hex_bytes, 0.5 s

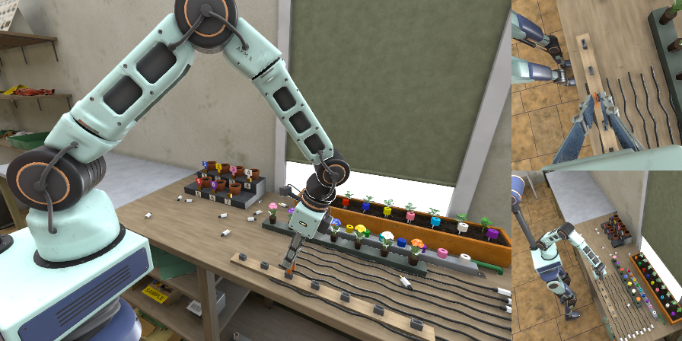R 90 438 518, -24 96 14, 48 -1 88, 16. Base. Camera 516, 0 35 94, 100 1 0

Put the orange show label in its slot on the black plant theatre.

80080080081B80B808FFF800800800
